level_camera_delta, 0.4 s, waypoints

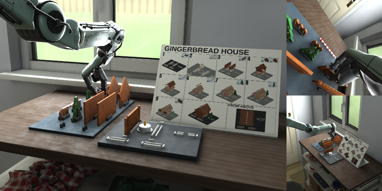R -170 287 1103, 26 93 27, -93 17 32, 1, tips 19 45 149, 30 65 150, 8 66 149, -13 48 74. Base. Camera 351, 1 26 97, 100 -2 0

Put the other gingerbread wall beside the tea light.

R500498500500500500499t502518494i498490496m500492497r500501495 B500500500
